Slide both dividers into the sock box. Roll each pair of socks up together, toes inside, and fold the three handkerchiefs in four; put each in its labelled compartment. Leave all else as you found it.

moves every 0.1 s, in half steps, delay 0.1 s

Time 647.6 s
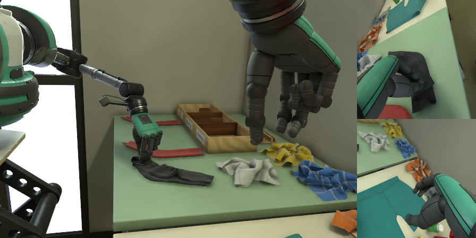C516 R532526335500600500578500562049t515515625i523579626m506579626r490540566l478539559e439490284 L479590456500600499441500581000t517455624i524449626m507454625r490458557l478458551e403526529

L494486511503498500500
L493490512r500499500
L491496516
L491500516t498502500i500501499m499495500r500501503l501501503
L491500518r500502506l501502505
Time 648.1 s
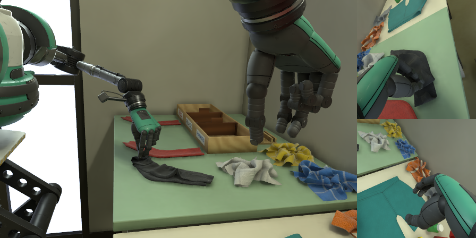C516 R532526335500600500578500562049t515515625i523579626m506579626r490540566l478539559e439490284 L478587459500600501440499580000t517455624i524449626m507454625r490457556l478458551e400524530

L491500518r500502507l501502506
L491502516t500490496i498506497m499503498r500500501l500501501
L493508512t499495499i498504499m500501500r500499497l500499498
L497510508t499497499r500500497l500499498
L499508504i499503499m500499500r500500499
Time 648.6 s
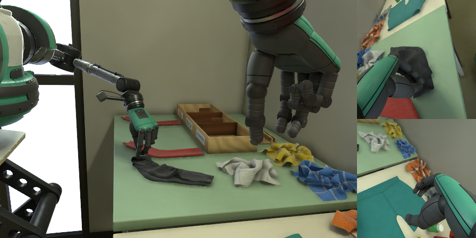C516 R532526335500600500578499562049t515515625i523579626m506579626r490540566l478539559e439490284 L476588463500600501440500580000t516455624i525448626m506452624r490459560l478460555e396521530

Lt499500499i499503499m500499500r500500501l501500501
Lt500499499r500500502l501501502
Lt500498499i499503499
hold
L500494500t500499499i499502499
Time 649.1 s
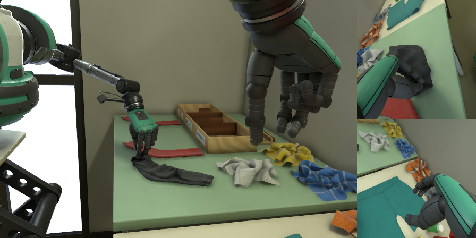C516 R532526335500600500578500562049t515515625i523579626m506579626r490540566l478539559e439490284 L475589464500600501440499580000t516456624i524448626m506451624r490459561l479460556e396522530

L498484499t499502500i500499500m500496501r500500502l500500501
L500474500t499508500i501495500m500492501l500500502
L499472502t499509501i501494500m500491502r500500502
L499478502i499495500m500493501r500500502l500500502
L498490499497500500500t500506500i499495500m500495500r500500502
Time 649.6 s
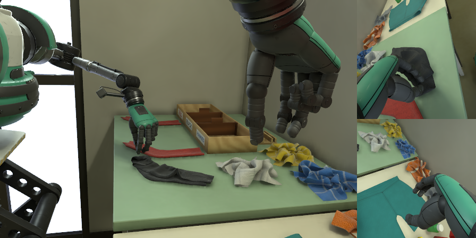C516 R532526335500600500578500562049t515515625i523579626m506579626r490540566l478539559e439490284 L475584464500600501440499580005t515463624i525443626m506443626r490459564l479460558e396520531

L500498497496502499500t500505500i499495500m500495500
Lt500505500i500495500m500496500r500501501l500500501
L500500500498500499500i500496500m500496500
L498500499497500498500t500504501i500496500m500497500
L498502499t500505501i500496500m500496500
